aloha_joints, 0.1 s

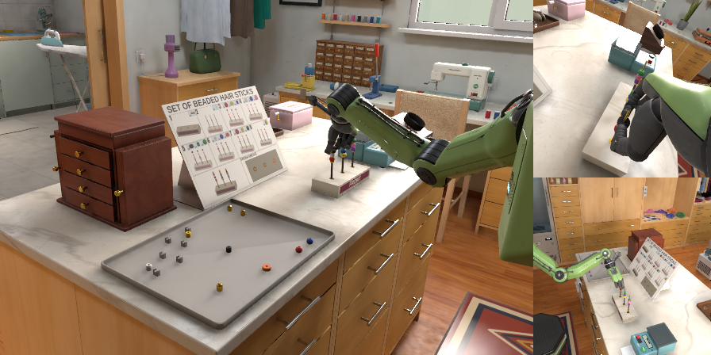R joints 38 44 75 -99 82, 543 -588 121, 25 -5 -97, -18 -98 0, 5, tips 18 31 106, 18 60 108, 7 43 67, -10 41 60. Torso joints 711. Base. Camera 214 720 551, 35 -86 -36, -92 -39 4
[0.657, 0.760, 1.313, -1.723, 1.439, 0.06, 0.018, 0.031, 0.106, 0.018, 0.060, 0.108, 0.007, 0.043, 0.067, -0.010, 0.041, 0.060, 0.711, 0.000, 0.000, 0.000]

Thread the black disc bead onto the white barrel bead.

[0.662, 0.761, 1.314, -1.729, 1.435, 0.07, 0.018, 0.030, 0.106, 0.018, 0.062, 0.108, 0.007, 0.043, 0.067, -0.010, 0.041, 0.060, 0.711, 0.000, 0.000, 0.000]
